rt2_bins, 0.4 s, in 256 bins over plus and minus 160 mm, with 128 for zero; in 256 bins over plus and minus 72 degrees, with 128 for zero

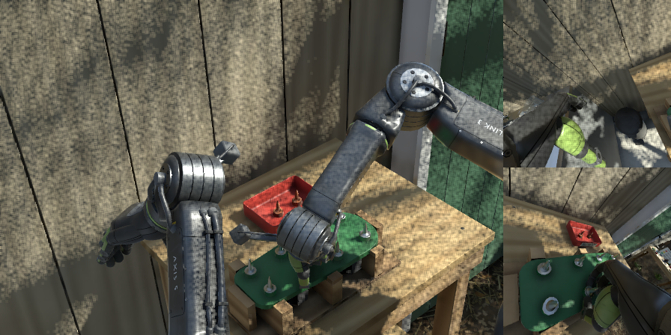R 440 -39 69, 0 -1 -100, 38 -93 1, 7, tips 13 32 107, 19 63 109, 6 45 63, -10 42 56, -22 42 51. L 550 203 258, 0 0 -100, -100 0 0, 96, tips 15 12 123, 21 -106 124, 4 -106 125, -13 -107 122, -28 -104 102. Base. Camera 32 691 918, 46 -67 -59, -85 -53 -6

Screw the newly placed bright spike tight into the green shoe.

0 128 127 128 128 129 131 224 120 107 140 125 150 141 128 128 128 128 128 128 128 128 128 128 128 128 128 128 128 0 128 128 128 128 128 128 128 128 128 128 128 128 128 128 128 128 128 128
